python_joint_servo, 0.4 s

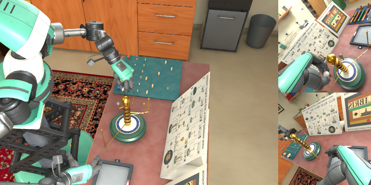R joints 107 134 -107 128 -45 59 -172, 296 -336 923, -8 88 -48, 96 -5 -27, 96, tips 15 -12 123, 21 106 124, 4 106 125, -13 107 122, -28 104 102. L joints 82 28 -60 116 61 -85 33, 463 -39 976, 1 0 -100, -72 70 0, 10, tips 15 -33 124, 24 -58 125, 6 -58 125, -10 -43 56, -22 -42 51. Torso joints 189. Base. Camera 493 -870 1869, 3 67 -74, 100 -7 -2
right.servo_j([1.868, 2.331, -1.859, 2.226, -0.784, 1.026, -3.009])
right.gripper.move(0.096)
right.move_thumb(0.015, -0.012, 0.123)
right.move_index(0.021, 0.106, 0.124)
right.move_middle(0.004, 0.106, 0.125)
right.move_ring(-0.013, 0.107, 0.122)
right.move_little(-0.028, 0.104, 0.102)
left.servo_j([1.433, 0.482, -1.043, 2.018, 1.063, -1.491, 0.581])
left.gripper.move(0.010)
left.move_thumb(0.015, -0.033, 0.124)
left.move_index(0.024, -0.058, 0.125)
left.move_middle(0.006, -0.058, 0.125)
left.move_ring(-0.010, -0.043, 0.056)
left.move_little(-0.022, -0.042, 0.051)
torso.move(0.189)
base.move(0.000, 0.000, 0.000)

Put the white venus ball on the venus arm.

left.servo_j([1.420, 0.485, -1.052, 2.017, 1.049, -1.478, 0.578])
left.gripper.move(0.000)
left.move_thumb(0.016, -0.045, 0.121)
left.move_index(0.023, -0.053, 0.123)
left.move_middle(0.006, -0.052, 0.122)
left.move_ring(-0.011, -0.043, 0.056)
